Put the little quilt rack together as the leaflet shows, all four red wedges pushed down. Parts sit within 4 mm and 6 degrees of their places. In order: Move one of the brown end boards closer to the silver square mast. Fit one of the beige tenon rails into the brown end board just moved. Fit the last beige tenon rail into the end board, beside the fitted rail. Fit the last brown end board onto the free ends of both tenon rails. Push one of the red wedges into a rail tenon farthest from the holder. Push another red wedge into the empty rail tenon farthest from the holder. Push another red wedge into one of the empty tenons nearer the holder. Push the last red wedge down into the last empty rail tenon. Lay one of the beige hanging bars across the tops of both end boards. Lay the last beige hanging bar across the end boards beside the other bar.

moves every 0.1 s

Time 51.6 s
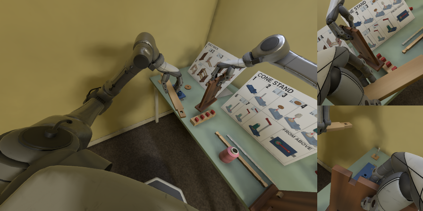C549 R573592370482597485434499575006t517540634i526562635m506562635r488563631e625554279 L510593356503599488403500477030t515472634i525426635m507425635r489425631e420601342 E523549

R502470464501479498500t503530486 Lt499471490
R502471463501476498500t503530486 Lt499471490
R502472462500475498500t503530487 Lt499471490
R501472462499474498500t503530487 Lt499470490
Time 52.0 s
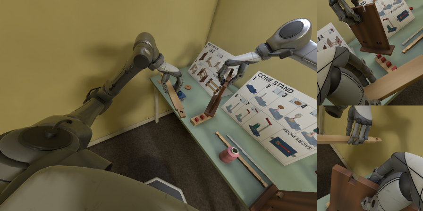C549 R574582356489598483415500553006t517540634i525563635m506562635r488563631e628549275 L510593356503599488403500477030t515472634i525426635m507425635r489425631e420601342 E523549

R501473462497474499500t503530486 Lt499470490
R500473462496475499500t503530486 Lt499471490
R499473462497477499500t503530486 Lt499471490
R499472462497479500500t503530486 Lt499471490
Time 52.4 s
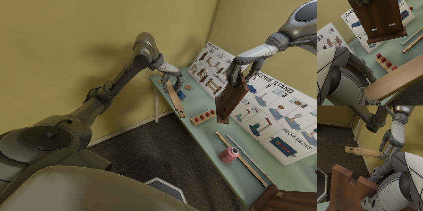C549 R575570339499597478402503517006t517540634i525563635m506562635r488562631e629544273 L510593356503599488403500477030t515472634i525426635m507425635r489425631e420601341 E523549

R500472461496481501500t503530486 Lt499470490
R500472462496483501500t503530486 Lt499470490
R500471463497486500500t503530486m500488494 Lt499471490
R500471463497488500500t503530486 Lt499471490
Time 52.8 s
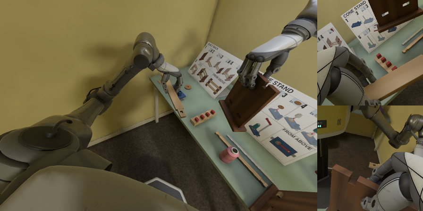C549 R575560325504597475400503497006t517540634i525563635m507562635r488562631e631540270 L510593356503599488403500477030t515472634i525426635m507425635r489425631e420601342 E523549

R500471463497491501500t503530486 Lt499471490
R500473467498495501500t503530486 Lt499471490
R501477473499498500500t503530486 Lt499471490
R500486483t503530486 Lt499471490
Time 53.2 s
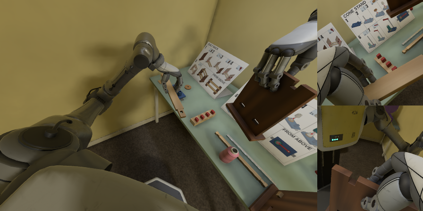C549 R575550312506596473401503488006t517540634i525563635m507562635r488563631e634535264 L510593356503599488403500477030t515472634i525426635m507425635r489425631e420601342 E523549

R500494493t503530486 Lt499471490
Rt503530486 Lt499471490
Rt503530486 Lt499471490
R499498499t503530486 Lt499471490
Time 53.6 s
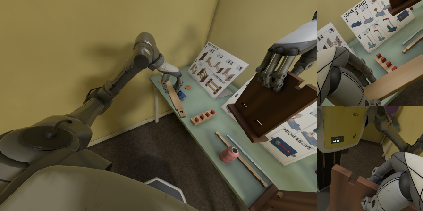C549 R576549310506596473401502488006t517540634i525563635m507562635r488563631e635535263 L510593356503599488403500477030t515472634i525426635m507425635r489425631e420601342 E523549

Rt503530487 Lt499471490
R498498498t503529487 Lt499471490
R498498498t503529487m498487494 Lt499471490
Rt503530487r501497499 Lt499471490
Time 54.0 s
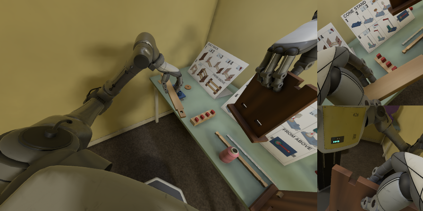C549 R575549310506596472401502488006t517540634i525563635m506562635r488562631e635535263 L510593356503599488403500477030t515472634i525426635m507425635r489425631e420601342 E523549

Rt503530487 Lt499471490
Rt503530487 Lt499471490
Rt503530487 Lt499471490
Rt503530487 L499495499t499471490
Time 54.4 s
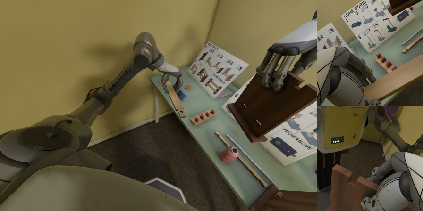C549 R575549310506596472401502488006t517540634i525562635m506562635r489562631e635535263 L510593356503599488403500477030t515472634i525426635m507425635r489425631e420601342 E523549

Rt503530487 L499487499t499471490
Rt503530487 L500481499t499471490
Rt503530487 L500481499t499471490e501484509
Rt503530487 L499486499t499471490e497486507
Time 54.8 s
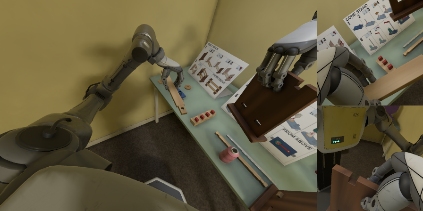C549 R575549310506596472401502488006t517540634i525562635m506562635r489562631e635535263 L510587356503599488403500477030t515472634i525426635m507425635r489425631e421596344 E523549

Rt503530487 L499492499t499471490e498491504
Rt503530487 Lt499471490
R499498499t503530487 Lt499471490
Rt503530487 Lt499471490
Rt503530487 Lt499471490 B499499499
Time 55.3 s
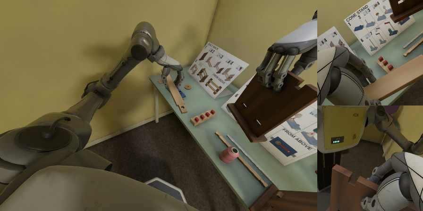C549 R575549310506596472401502488006t517540634i525562635m506562635r489562631e635535263 L510586356503599488403500477030t515472634i525426635m507425635r489425631e420594345 E523549

Rt503530487 Lt499471490 B494494494
Rt502530487 Lt499471490 B487486486
Rt502530487 Lt499471490 B480478478
Rt502530487 Lt499471490 B473471470
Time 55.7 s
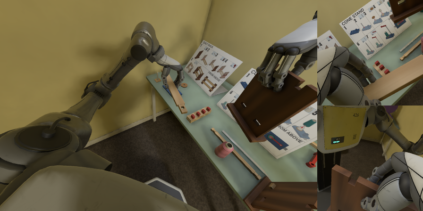C549 R575549309506596472401503488006t517540634i525562635m506562635r489562631e636534261 L511586355503599488403500477030t515472634i525426635m507425635r489425631e421594344 E523549

Rt502530487 Lt499471490 B467465464
Rt502530487 Lt500471490m499508498 B462460458
Rt502530487 Lt500471490 B457457454
Rt502530487 Lt500471490 B454454451
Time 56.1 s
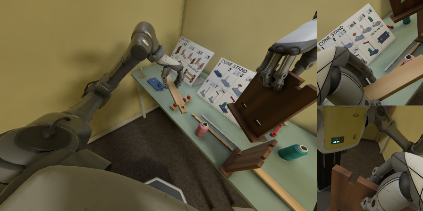C549 R575549310506596472401502488006t517540634i525562635m506562635r489562631e635534263 L510586355503599488403500477030t515472634i525426635m506425635r489425631e420594345 E523549

Rt502530487 Lt499471490 B452451448
Rt502530487 Lt499471490 B451450447
Rt502530487 Lt499471490 B451450447
Rt502530487 Lt499471490 B452452448
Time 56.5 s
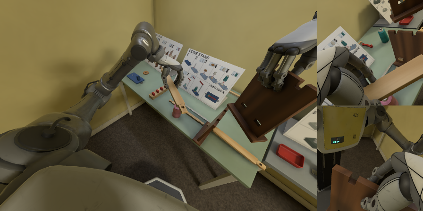C549 R575549310505596473401502488006t517540634i525562635m506562635r489562631e637535257 L510586356502599488403500477030t515472634i525426635m506425635r489425631e424594343 E523549

Rt502530487 L498499499t499471490 B455455451
Rt502530486m500487493 Lt499471490 B459459456
Rt502530486 Lt499471490 B464463461
Rt502530487i497483493 Lt499471490 B470468467
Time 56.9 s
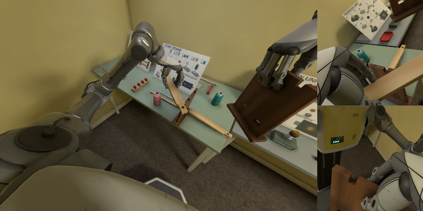C549 R575549310505596473401502488006t517540634i525562635m506562635r489562631e636535260 L510585356502599488403500477030t515472634i525426635m506425635r489425631e422594345 E523549

Rt502530487 Lt499471490 B477475474
Rt502529487 Lt499471490 B484482482
Rt502530487 Lt499471490 B491490489
Rt502530487 Lt499471490
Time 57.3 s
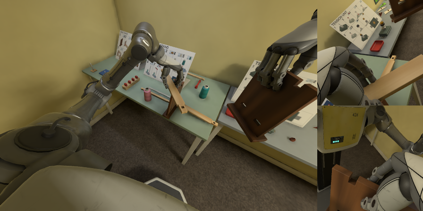C549 R575549311505596473401502488006t517540634i525562635m506562635r489562631e634535265 L510586356502599488403499477030t515472634i525426635m506425635r489425631e419594346 E523549

Rt502530487 Lt499471490
Rt502530487 Lt499471490
Rt502530487 Lt499471490
Rt502530487 Lt499471490
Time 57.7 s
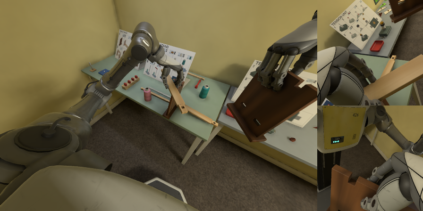C549 R575549310506596472401502488006t517540634i525562635m506562635r489562631e635535263 L511586356503599488403500477030t515472634i525426635m506425635r489425631e420594345 E523549

Rt502530487 Lt499471490
Rt502530487 Lt499471490
Rt502530487 Lt499471490
Rt502530487 Lt499471490
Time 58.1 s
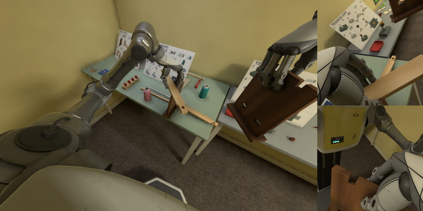C549 R575549310506596473401502488006t517540634i525562635m506562635r489562631e635535263 L510586356503599488403500477030t515472634i525426635m506425635r489425631e420594345 E523549

Rt502530487 Lt499471490
Rt502530487 L501500498501500500500t499471490
Rt502530487 L509507491507503497500t499471490
Rt502530487 L520515483513506493500t499471490
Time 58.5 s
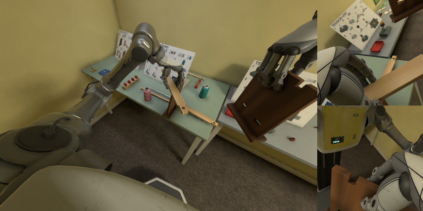C549 R575549310506596472401502488006t517540634i525562635m506562635r489562631e635535263 L511586356503599490403501477030t515472634i525426635m506425635r489425631e421595345 E523549

Rt502530487r499498499 L530519474517506490500t499471490
Rt502530487 L538519468518505489500t499471490
Rt502530487 L543519469515502488500t499471490e529539480
R500500499t502530487 L545519473511499488500t499471490e534540476
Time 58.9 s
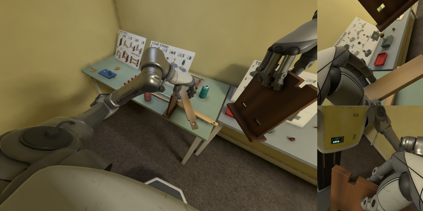C549 R575549310506596472401502488006t517540634i525562635m506562635r488562630e635535263 L528595345519597515403521487030t515472634i525426635m506425635r489425631e429609338 E523549

R504510504501499500500t502530487 L546523480506494490500t499471490e537538473
R508521509501497500500t502530487 L546527487501490492500t499471490
R510528511502494500500t502530487 L544533493496485494500t499471490
R510529511503491500500t502530487 L541537497491480495500t499471490
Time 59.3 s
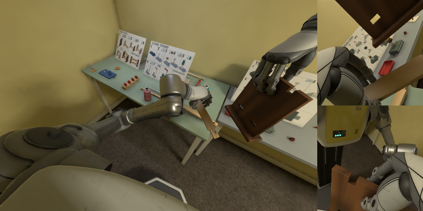C549 R578557314507596474401502483006t517540634i525562635m506562635r488562630e635539265 L547606340527594521409532475030t515472634i525426635m506425635r489425631e444624327 E523549

R509528510504489500500t502530487e498508505 L533542500487476497500t499471490
R508528509504488499500t502530487e497503505 L524544501484473500500t499471490e530521469
R507528509505486498500t502529487e496503507 L513543503483472502500t499471490e518507487
R506528510506484498500t502530487e495500508 L504540506482472504500t499471490e507496504
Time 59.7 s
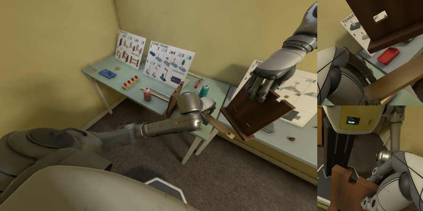C549 R583570318511598481406504467006t517540634i525562635m506562635r488562630e633541267 L558624340522597509425523438030t515472634i525426635m506425635r489425631e456632315 E523549

R505527509506482498500t502530487e495498508 L494535510483473504500t499471490r499504499e502494508
R504525507506481498500t502530487e494494508 L487529511485476505500t499471490e500496505
R503521505505481498500t502529487e494493508 L485520510490484504500t499471490e496499502
R502517504505481497500t502529487e493489508 L486512509495492502500t499471490i499517494e493500501
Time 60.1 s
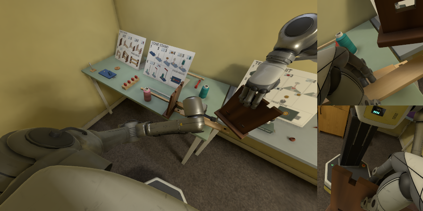C549 R586582322517598493418510443006t517540634i525562635m506562635r488562630e632539269 L554637343516599494450503414030t515472634i525425635m506425635r488425631e456630317 E523549

R501513503505481497500t502530487e493492509 L491506505t499471490
R500511502504480496500t502530487e493491508 Lt499471490
R500509501504480496500t501530487m500486493e493488507 Lt499471490i498517495
R499507500504480496500t501529487e493489507 L499499499500500500500t498471490
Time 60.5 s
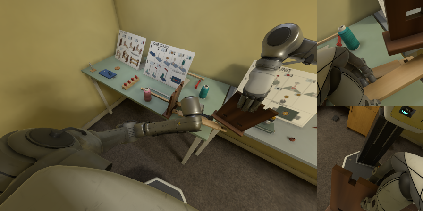C549 R587588324522597504439517423006t517540634i525562635m506562635r488562630e629535271 L553639345515599493452501413030t515472634i526426635m506425635r488425631e454631317 E523549

R499504500503480496500t501530487m500487493e492486507 Lt498471490m500508497
R498503499503481495500t501530487e491486508 Lt498471490
R498501499502481495500t501530487e492485506 Lt498471490
R498500499502480495500t502530487e490481506 Lt498471490
